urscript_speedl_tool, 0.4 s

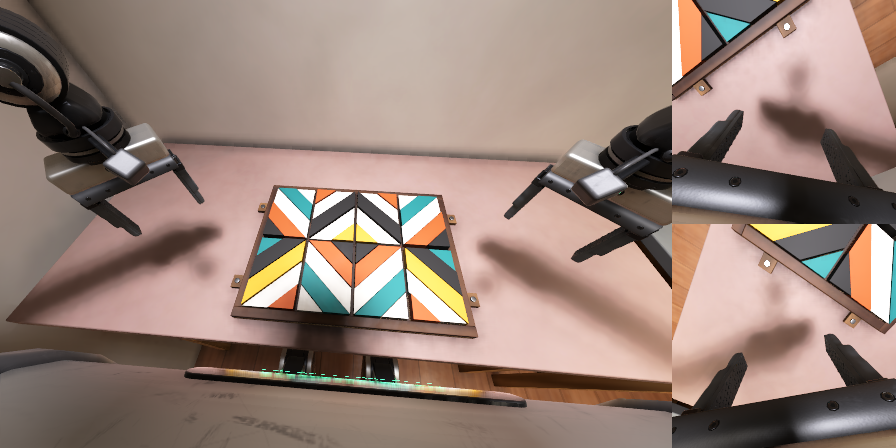R 319 284 187, 0 100 0, -64 0 76, 90. L -275 284 225, 1 100 0, -76 1 -65, 90. Base. Head 4 55. Camera 414, 0 82 57, 100 0 0

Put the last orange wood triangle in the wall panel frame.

speedl(in_tool([0.000, 0.000, 0.000, 0.00, 0.00, 0.00]), a=5) # right
rq_move(47) # right
speedl(in_tool([-0.009, 0.006, -0.002, 0.00, 0.00, 0.00]), a=5) # left
rq_move(47) # left
set_base([0.000, 0.000, 0.000])
set_head([0.00, 0.00])
